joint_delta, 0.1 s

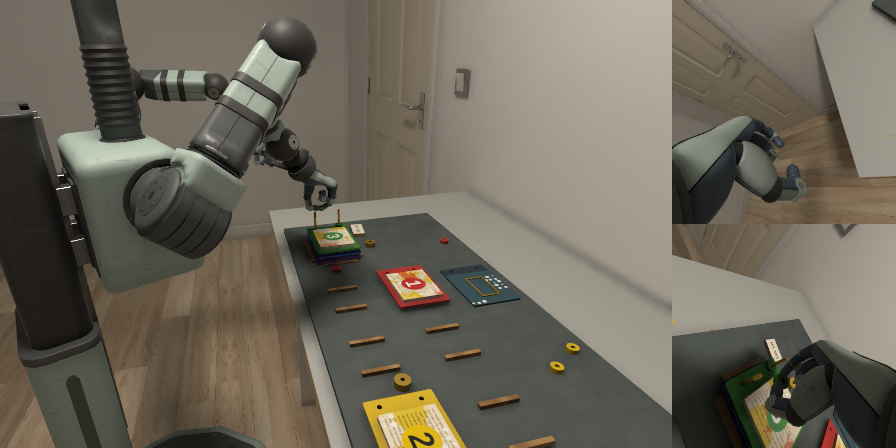R joints 138 -6 58 111 57 1 26, 457 27 100, 0 0 -100, 100 -5 0, 7, tips 15 25 90, 15 51 92, 5 38 53, -8 36 47. L joints 152 61 33 111 59 4 -39, 502 373 135, 0 0 -100, -99 -17 0, 17, tips 14 -19 90, 14 -60 91, 6 -36 63, -8 -34 56. Torso joints 628. Base. Camera -79 -769 469, 54 74 -39, 80 -60 -2

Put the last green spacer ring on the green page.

R497478507480503492507493t500506498i501493497m500500500r500499501 L500499501500500500501501t500500500i500500500m500500500r500500500 B500500500
